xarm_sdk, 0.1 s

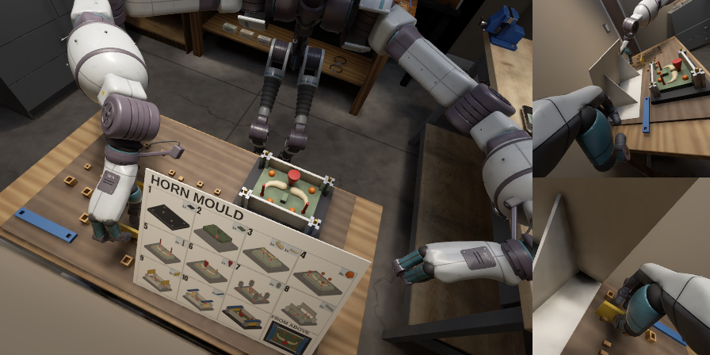R 926 -323 882, 7 -2 -100, 97 -22 8, 20, tips 21 38 153, 34 78 155, 9 78 155. L 930 301 956, 3 -13 -99, -26 96 -13, 8, tips 24 -38 133, 26 -79 135, 9 -54 93. Base. Camera 1136 -41 1494, -57 1 -82, -16 98 13
right.set_servo_cartesian([925.6, -323.1, 881.7, 175.6, 0.3, 77.1])
right.set_gripper_position(142)
right.move_thumb(20.9, 37.8, 153.1)
right.move_index(33.6, 77.9, 154.6)
right.move_middle(8.7, 78.5, 154.6)
left.set_servo_cartesian([929.7, 300.8, 956.3, -172.3, -0.5, -165.1])
left.set_gripper_position(59)
left.move_thumb(24.0, -37.7, 133.0)
left.move_index(26.1, -78.8, 135.1)
left.move_middle(8.7, -54.0, 92.9)
base.move(0.0, 0.0, 0.0)

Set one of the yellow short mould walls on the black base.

right.set_servo_cartesian([926.3, -323.9, 871.7, 175.5, 0.2, 77.1])
right.move_thumb(21.0, 37.6, 153.1)
right.move_index(33.6, 77.7, 154.6)
left.set_servo_cartesian([929.8, 300.8, 956.1, -172.3, -0.5, -165.1])
left.move_thumb(24.0, -37.1, 132.8)
left.move_index(25.8, -79.1, 135.0)
left.move_middle(8.7, -54.1, 93.1)
base.move(0.2, 0.0, 0.0)
